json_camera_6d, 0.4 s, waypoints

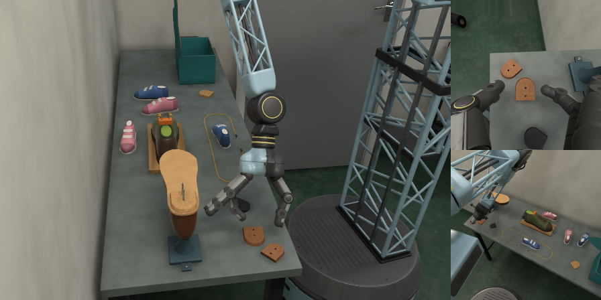R 82 171 1095, -8 100 -2, -99 -8 -8, 72, tips 0 -55 176, 30 123 158, 0 40 169, -30 125 157. Camera 818, 4 -83 -56
{"arm": {"position": [0.082, 0.171, 1.095], "rotation": [0.082, -0.014, -0.997, -0.994, -0.078, -0.081], "gripper": 0.072, "thumb": [0.000, -0.055, 0.176], "index": [0.030, 0.123, 0.158], "middle": [0.000, 0.040, 0.169], "ring": [-0.030, 0.125, 0.157]}}

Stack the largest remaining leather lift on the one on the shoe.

{"arm": {"position": [0.078, 0.178, 1.099], "rotation": [0.072, -0.026, -0.997, -0.997, -0.035, -0.071], "gripper": 0.055, "thumb": [0.000, -0.041, 0.169], "index": [0.030, 0.124, 0.158], "middle": [0.000, 0.034, 0.165], "ring": [-0.030, 0.124, 0.158]}}
